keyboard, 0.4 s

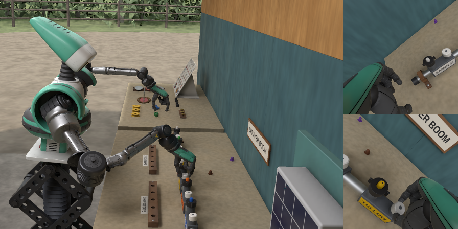R 85 701 1531, 1 100 1, 99 -1 17, 11, tips 14 29 123, 15 64 125, 7 45 63, -10 43 56, -22 42 51. L -34 604 2165, 1 100 1, -100 1 -6, 30, tips 15 -16 124, 15 -78 125, 6 -44 74, -10 -40 66, -21 -39 59. Base. Camera 1632, 1 28 96, 100 -4 0

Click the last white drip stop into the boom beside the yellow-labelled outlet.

R> f10 x11
